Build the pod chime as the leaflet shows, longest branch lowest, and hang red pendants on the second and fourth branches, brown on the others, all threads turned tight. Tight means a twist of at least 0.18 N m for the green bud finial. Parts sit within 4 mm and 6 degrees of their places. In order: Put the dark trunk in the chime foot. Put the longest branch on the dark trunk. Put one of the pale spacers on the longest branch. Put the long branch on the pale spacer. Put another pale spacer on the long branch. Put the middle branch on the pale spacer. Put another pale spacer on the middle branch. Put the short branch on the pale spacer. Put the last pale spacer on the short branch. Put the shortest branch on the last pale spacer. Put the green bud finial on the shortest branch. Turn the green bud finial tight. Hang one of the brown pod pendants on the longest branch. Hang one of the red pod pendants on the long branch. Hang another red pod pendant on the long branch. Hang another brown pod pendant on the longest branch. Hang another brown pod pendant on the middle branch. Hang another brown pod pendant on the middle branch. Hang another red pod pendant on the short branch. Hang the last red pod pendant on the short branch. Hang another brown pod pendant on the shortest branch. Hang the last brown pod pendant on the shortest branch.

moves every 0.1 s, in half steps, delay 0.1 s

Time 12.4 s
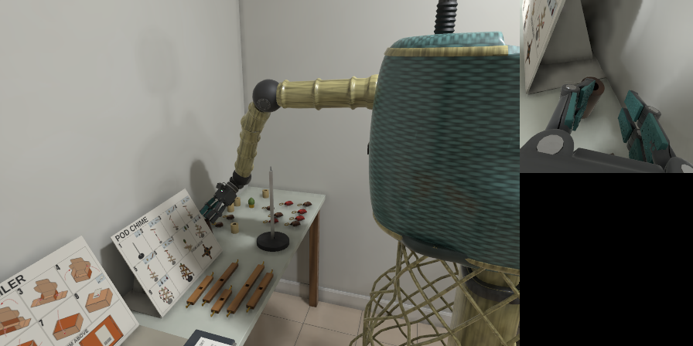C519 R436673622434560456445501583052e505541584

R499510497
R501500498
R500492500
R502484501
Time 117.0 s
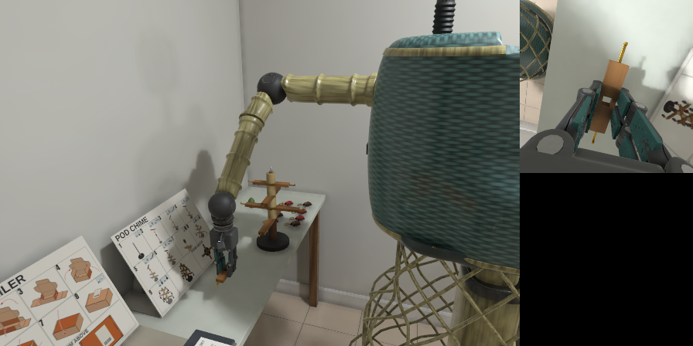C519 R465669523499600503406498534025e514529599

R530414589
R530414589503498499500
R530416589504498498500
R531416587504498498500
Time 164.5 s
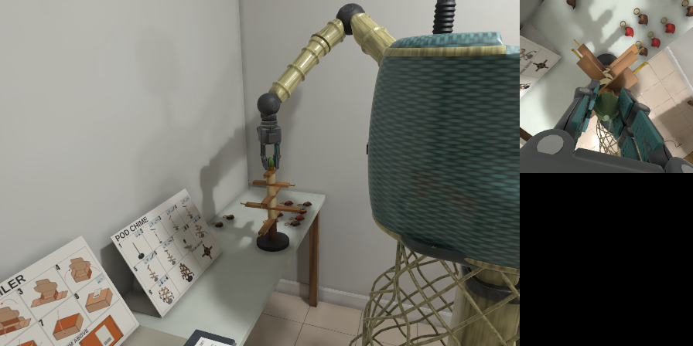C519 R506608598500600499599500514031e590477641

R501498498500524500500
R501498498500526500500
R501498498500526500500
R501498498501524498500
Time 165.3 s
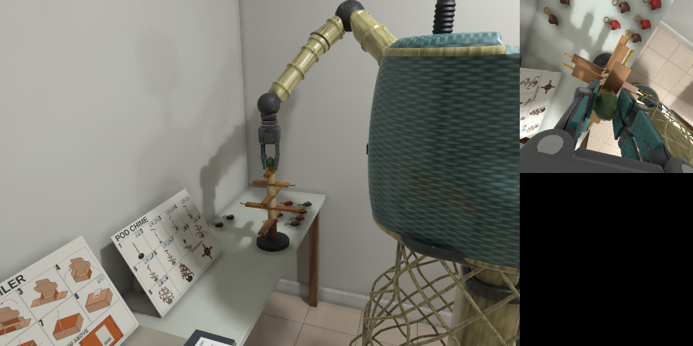C519 R506608598500600499598500479031e589474639

R501500498500524500500
R500500500500526500500
R500500500501526498500
R500500500501526498500
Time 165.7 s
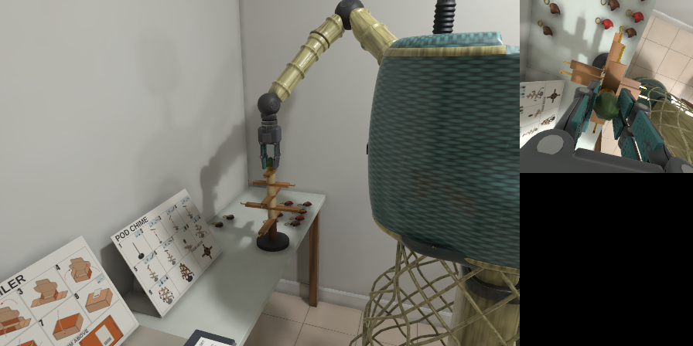C519 R506608598499600499593500462031e588472638

R500500500500500500500
hold
hold
hold
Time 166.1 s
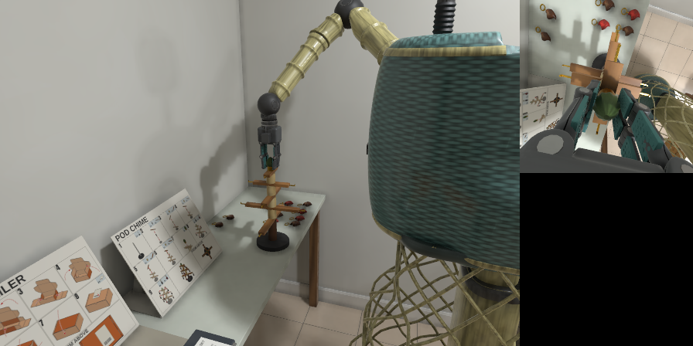C519 R506608598500600499591500459031e587472637

hold
R500500500500500500500
R500500500500514500500
R500500500500528500500
R500500500500524500500
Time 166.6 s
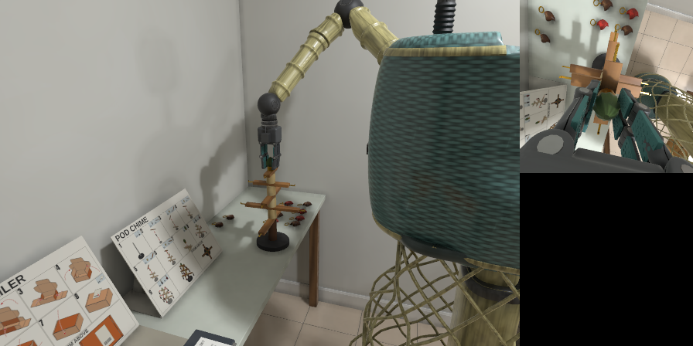C519 R506608598499600499587500451031e587471637

hold
R500500500500504500500
hold
R500500500500502500515
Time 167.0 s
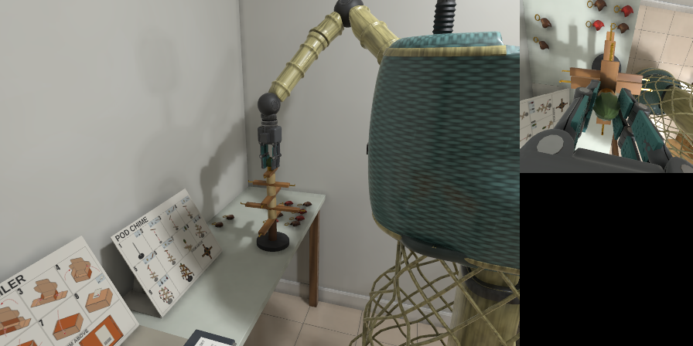C519 R506608598499600499585500448031e587470636

hold
hold
hold
hold
hold
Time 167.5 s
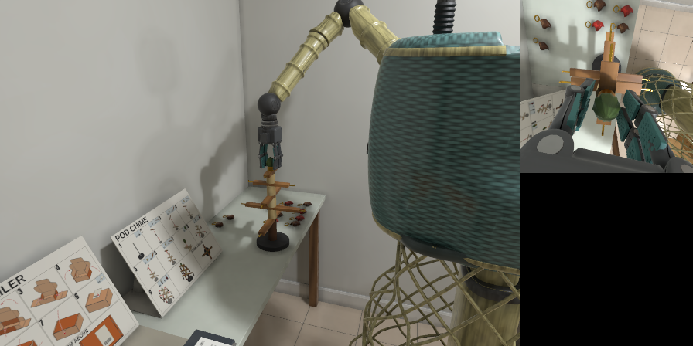C519 R506608598499600499585500447046e587470636

hold
hold
R498500499
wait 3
R501470498
R500440500
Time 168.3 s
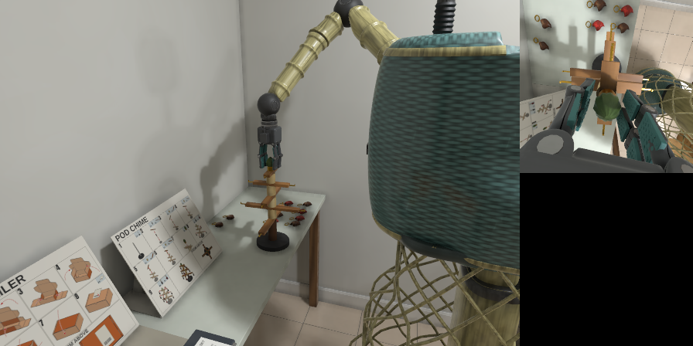C519 R506608598499600499585500447046e588470636

R502432501500498500500
R502448504499494497500
R503468518498484492500
R505488535497472489500
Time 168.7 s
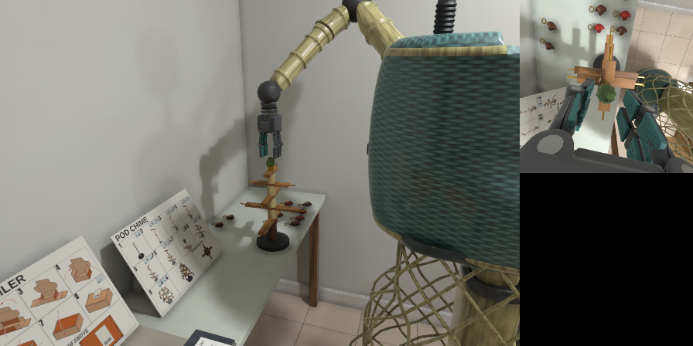C519 R506595599500600499587499450046e595467636

R507504552495458485500
R509514561492448482503
R507526564490444481503
R505536563488442481503
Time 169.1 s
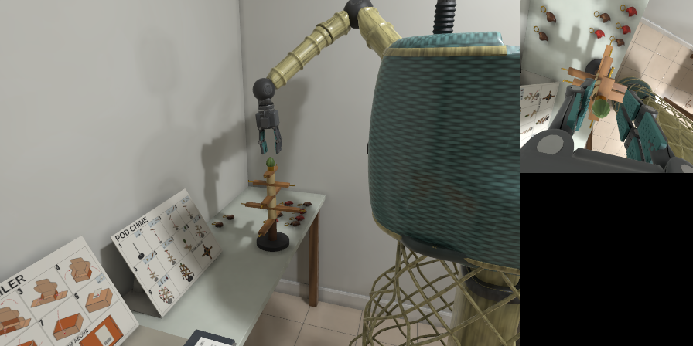C519 R508597610513599496597486481049e596476642

R503550562485442482500
R503560562485442482500
R502570561484444484500
R498580559482444483500
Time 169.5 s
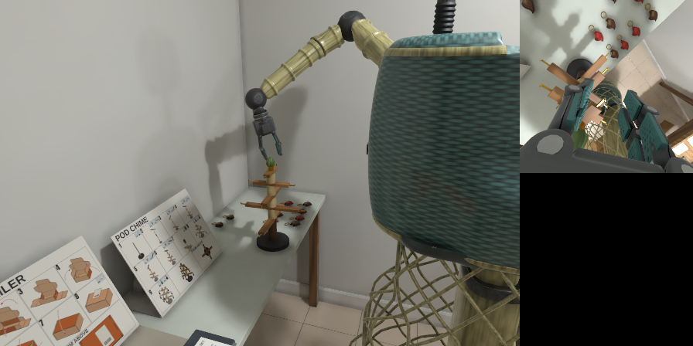C519 R509608624529596494593473525049e589489647

R498592556479444484500
R496600555479446484500
R496608555478448485500
R493614552477448484500
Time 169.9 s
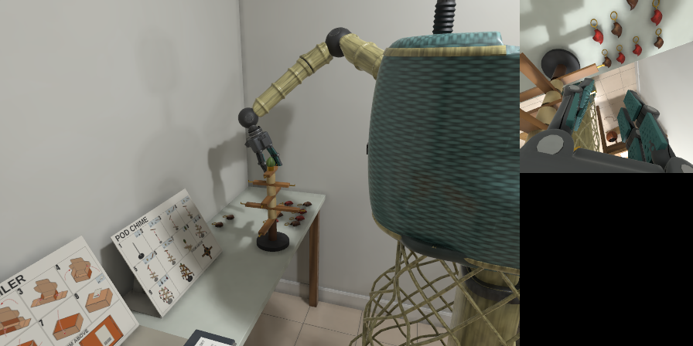C519 R508628637544590494571470563049e576505648

R493616549477450484500
R494616547477452484500
R494616547474454485500
R495616545472454484500
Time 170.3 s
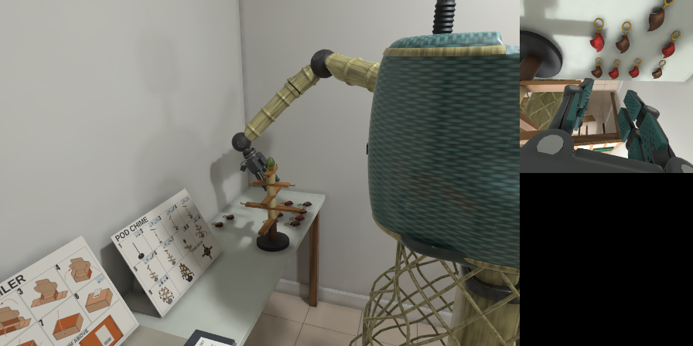C519 R507653648557582495540477589049e561528645

R495610545472456484500
R497600542472460484500
R499574534477468487500
R500548523484476491500
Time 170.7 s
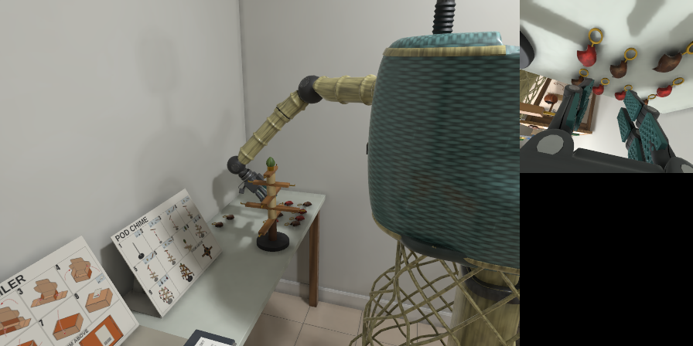C519 R506676657569573497510495599049e550551638

R497522512
R499506502
R498498499502498501500
hold
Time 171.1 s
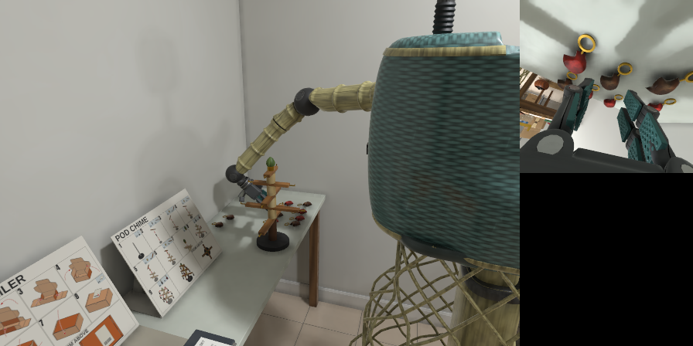C519 R506680660571571499502500600049e548555636

hold
R523508500
R546520501499502502500
R547530502
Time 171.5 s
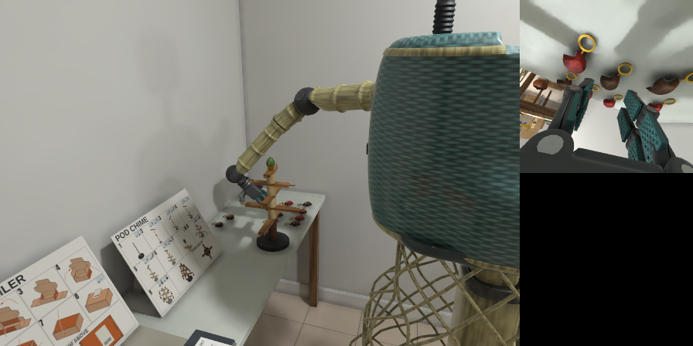C519 R509681660571571499501500600049e551555638

R536534502
R519534499
R510528499
R504516498
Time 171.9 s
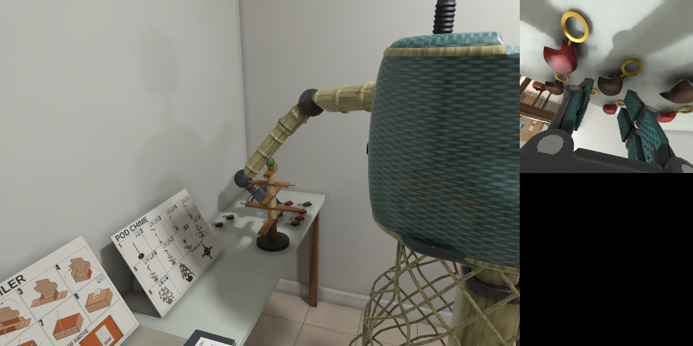C519 R516689660570571498502500600049e553559638

hold
hold
R500498500500500500485
hold
